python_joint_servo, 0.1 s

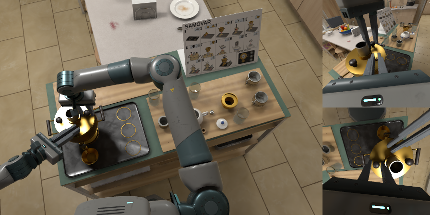R joints 100 5 -100 88 -80 82 -85, 584 79 232, 0 0 -100, 24 97 0, 34. L joints 74 69 -96 136 -150 21 -135, 527 140 228, 52 -74 -43, -82 -57 0, 11. Torso joints 753. Base. Camera 52 -95 1294, 40 -12 -91, -29 -96 0
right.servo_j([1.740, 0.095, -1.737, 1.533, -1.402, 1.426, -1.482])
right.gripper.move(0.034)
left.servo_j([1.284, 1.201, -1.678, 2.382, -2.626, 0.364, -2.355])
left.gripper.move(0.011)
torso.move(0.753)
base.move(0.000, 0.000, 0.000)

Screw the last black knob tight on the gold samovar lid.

right.servo_j([1.715, 0.095, -1.705, 1.529, -1.426, 1.458, -2.107])
left.servo_j([1.283, 1.198, -1.680, 2.379, -2.624, 0.366, -2.356])
left.gripper.move(0.000)
